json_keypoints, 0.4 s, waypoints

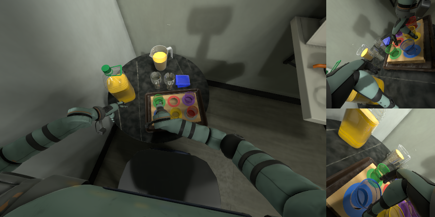R 434 92 518, 0 0 -100, 97 26 0, 80, tips 12 -7 104, 18 85 106, 3 86 106. L 377 301 602, 0 0 -100, -90 44 0, 81, tips 13 10 103, 18 -89 104, 3 -89 105. Base. Head 9 50. Camera 238 14 1158, 33 9 -94, 14 -99 -5
{"right": {"points": [434.5, 92.5, 638.5, 385.9, 79.2, 518.5, 482.8, 105.1, 518.4], "thumb": [12.3, -7.4, 104.2], "index": [18.2, 85.1, 105.6], "middle": [3.3, 85.9, 105.7]}, "left": {"points": [377.4, 301.2, 722.0, 332.3, 323.0, 601.9, 422.7, 278.9, 602.1], "thumb": [12.7, 10.3, 103.3], "index": [17.8, -89.0, 104.3], "middle": [3.4, -89.5, 105.3]}, "base": [0.0, 0.0, 0.000], "head": [0.149, 0.874]}

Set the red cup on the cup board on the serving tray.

{"right": {"points": [470.0, -67.1, 645.1, 421.1, -80.6, 525.2, 518.3, -54.8, 524.9], "thumb": [12.4, -8.4, 104.5], "index": [17.2, 86.1, 105.6], "middle": [3.3, 86.2, 105.7]}, "left": {"points": [377.4, 301.1, 722.0, 332.2, 323.0, 602.0, 422.6, 278.9, 602.1]}, "base": [0.0, 0.2, 0.000]}
